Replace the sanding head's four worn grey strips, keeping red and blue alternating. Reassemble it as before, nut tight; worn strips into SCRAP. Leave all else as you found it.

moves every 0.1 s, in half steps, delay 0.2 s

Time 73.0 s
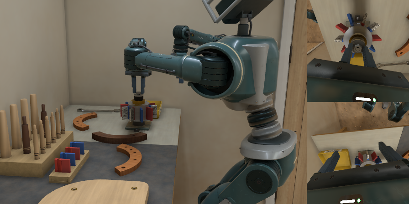C514 R534576650500600500505500400110e589539698 L486589644501600500406501534029e488539569

L502502499500614500500
L502500499500620500500e499498498
L500500500502622499500
L498498501501622497500
L498502501499622498500e502498499
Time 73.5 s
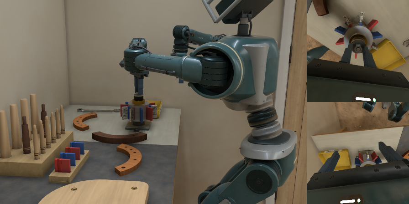C514 R534576650500600500505500400110e589539698 L486589644500600500467500594029e488540569

L500500500500620500500
L500500500500620500500
L500500500500620500500
L500500500500622500500e501494502
L502500499500622500500
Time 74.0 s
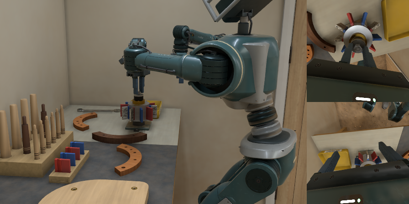C514 R534576650500600500505500400110e589539698 L486589644501600500569499572029e488540569

L500498500500622500500
L500498500501620497500
L500502500499620498500e501498497
L500502500500622500500
L501500502500622500500
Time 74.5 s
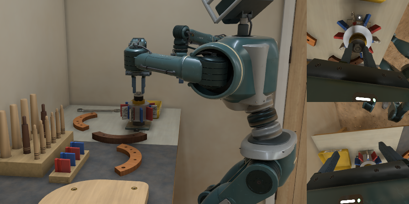C514 R534576650500600500505500400110e589539698 L486589644501600500595499470029e488540569

L500500500500620500500
L500500500502622499500e498498497
L500500500502622499500
L500500500500622500500
L500500500500620500500
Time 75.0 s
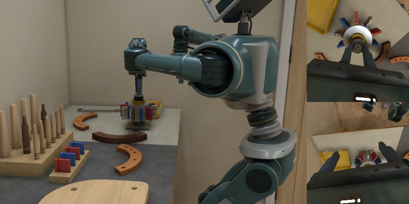C514 R534576650500600500505500400110e589539698 L486589644501600500516500401029e488540569

L500500500500612500500
L500500500500574500500e501492502
L500500500500534500471
hold
hold
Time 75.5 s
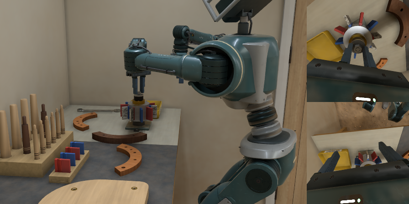C514 R534576650500600500505500400110e589539698 L486589644500600500427500431029e488540569

L500500500500500500500
hold
hold
L500500500500462500500
L500500500500424500500
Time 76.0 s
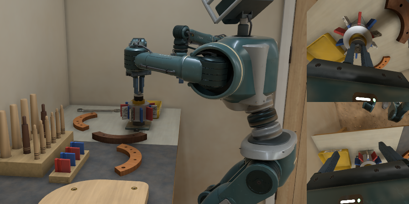C514 R534576650500600500505500400110e589539698 L486589644500600500424500435018e488539569

L500500500500398500500
L500500500500386500500
L500500500500380500500e499496498
L500500500498380501500
L499500498498378501500
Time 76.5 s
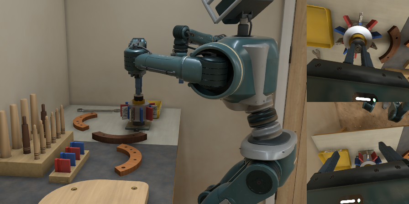C514 R534576650500600500505500400110e589540698 L486589644501600500493500400018e488541569

L499500498500378500500
L499500498500378500500e498498497
L499500498498378501500
L499500498498380501500
L499500498498380501500e501498502
